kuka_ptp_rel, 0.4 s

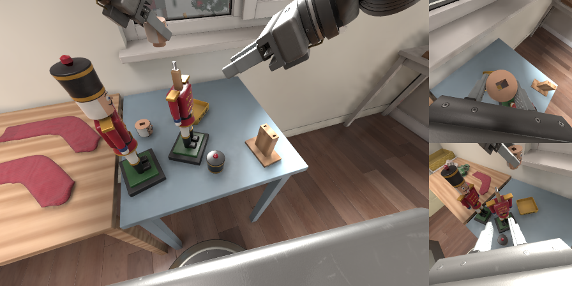R joints 144 48 -98 137 -45 11 -35, 414 -113 327, 44 63 -64, 82 -57 1, 34. L joints 117 21 -80 86 -69 10 -67, 618 25 329, 42 -54 -73, -79 -61 0, 51. Torso joints 526. Base. Camera 125 -15 475, 61 -13 -78, -20 -98 0

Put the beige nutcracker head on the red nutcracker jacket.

R: PTP_REL {A1 -0.07, A2 -0.02, A3 -0.03, A4 -0.03, A5 0.01, A6 -0.04, A7 -0.06}
L: PTP_REL {A1 2.65, A2 1.46, A3 5.58, A4 14.15, A5 -1.59, A6 1.74, A7 10.02}
L: GRIP(41.2)
